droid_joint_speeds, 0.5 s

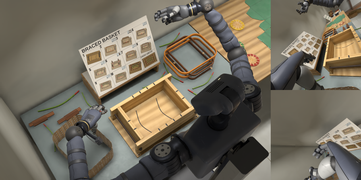R joints 61 41 -20 92 -75 69 -87, 582 -151 1331, -12 98 16, 82 19 -53, 34, tips 15 22 124, 24 72 125, 7 71 125, -10 40 66, -21 39 60. L joints 64 90 -71 113 131 -46 -59, 443 305 1034, 14 -26 -96, -45 84 -29, 96, tips 15 12 123, 21 -106 124, 4 -106 125, -13 -107 122, -28 -104 102. Torso joints 731. Base. Camera -187 555 2410, 42 -30 -86, -59 -81 0

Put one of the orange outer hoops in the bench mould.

[-0.12, -0.17, 0.19, -0.20, 0.14, -0.50, 0.85, 0.65, 0.000, 0.000, 0.000, 0.000, 0.000, 0.000, 0.000, 0.000, 0.000, 0.000, 0.000, 0.000, 0.000, 0.000, 0.000, -0.03, 0.01, -0.02, -0.07, 0.15, -0.06, -0.24, 0.00, 0.000, 0.000, 0.000, 0.000, 0.000, 0.000, 0.000, 0.000, 0.000, 0.000, 0.000, 0.000, 0.000, 0.000, 0.000, -0.002, 0.000, 0.000, 0.000]
